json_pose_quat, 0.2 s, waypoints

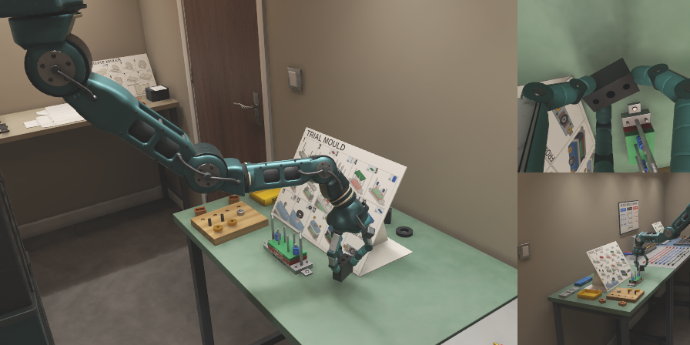R 605 -160 76, -7 0 -100, -79 61 5, 37, tips 0 -18 151, 35 20 151, -19 11 152. Base. Camera -3 -961 746, 40 83 -39, 88 -46 -7
{"arm": {"position": [0.605, -0.160, 0.076], "rotation": [0.030, 0.442, -0.896, -0.014], "gripper": 0.037, "thumb": [0.000, -0.018, 0.151], "index": [0.035, 0.020, 0.151], "middle": [-0.019, 0.011, 0.152]}, "base": [0.000, 0.000, 0.000]}

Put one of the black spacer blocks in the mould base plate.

{"arm": {"position": [0.592, -0.125, 0.110], "rotation": [0.029, 0.398, -0.917, -0.016], "gripper": 0.022, "thumb": [-0.001, 0.002, 0.141], "index": [0.016, 0.009, 0.145], "middle": [0.004, -0.008, 0.136]}}
